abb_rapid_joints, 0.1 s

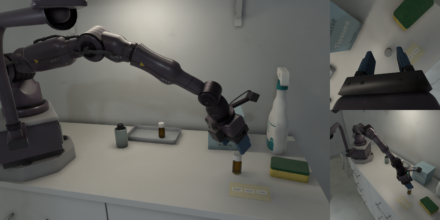R joints 54 73 18 49 11 39 -60, 483 -411 96, 52 0 -85, 1 -100 0, 54. Camera 12 -849 407, 47 82 -32, 86 -51 -4
MoveAbsJ [54.2,73.3,18.5,48.6,10.6,39.5,-59.5], vmax, fine, tool0;
g_MoveTo 54.3;

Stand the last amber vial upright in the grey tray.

MoveAbsJ [54.6,74.7,18.9,46.5,10.9,39.8,-60.0], vmax, fine, tool0;
